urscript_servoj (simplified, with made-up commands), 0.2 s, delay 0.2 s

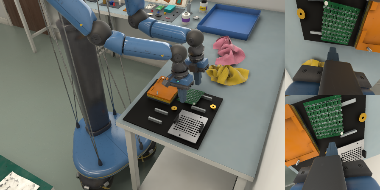R joints -43 32 50 -5 -73 -60, 507 152 56, 17 4 -99, 96 23 17, 0. L joints 11 1 94 0 -85 -87, 472 294 56, 16 4 -99, -96 -24 -17, 0. Torso joints 784. Base. Camera 1073 -511 822, -60 46 -65, 64 77 -5
right: servoj([-0.7444, 0.5514, 0.8743, -0.0904, -1.2779, -1.0459])
right: rq_move(255)
left: servoj([0.1950, 0.0139, 1.6424, -0.0050, -1.4867, -1.5251])
left: rq_move(255)
set_torso([0.784])
set_base([0.000, 0.000, 0.0000])

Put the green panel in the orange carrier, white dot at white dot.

right: servoj([-0.7436, 0.5773, 0.7655, -0.0849, -1.1961, -1.0315])
left: servoj([0.1941, 0.0218, 1.5721, -0.0036, -1.4245, -1.5327])
left: rq_move(254)
set_base([0.000, 0.000, -0.0001])
